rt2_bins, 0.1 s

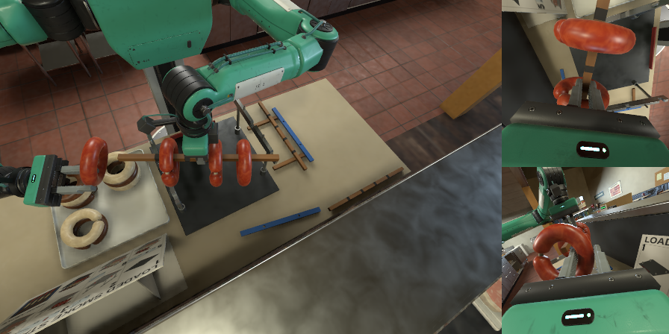R 522 -305 337, 42 91 8, 90 -40 -18, 32. L 572 -56 342, -1 -1 -100, -91 40 0, 13. Base. Camera 885 -121 864, -39 27 -88, 45 89 7

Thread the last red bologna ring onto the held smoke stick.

0 127 133 123 145 127 129 255 128 128 128 128 128 128 255 128 128 128
